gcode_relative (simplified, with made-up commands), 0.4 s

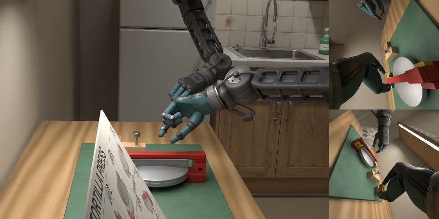R 148 -209 115, 63 -11 -77, 62 67 41, 11, tips 15 28 124, 16 62 125, 7 45 63, -10 42 56. L 267 35 122, 73 11 -68, -19 98 -4, 20, tips 15 -22 124, 15 -72 126, 7 -44 74, -10 -41 66. Base. Camera 742 1114 496, -38 -89 -25, -92 38 4

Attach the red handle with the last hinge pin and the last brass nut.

T1 G91 G1 X-4.1 Y-28.1 Z11.0 A5.1 B-0.3 C-0.9 S0.0
T2 G91 G1 X9.7 Y-60.0 Z4.8 A0.9 B-2.3 C-24.4 S20.5
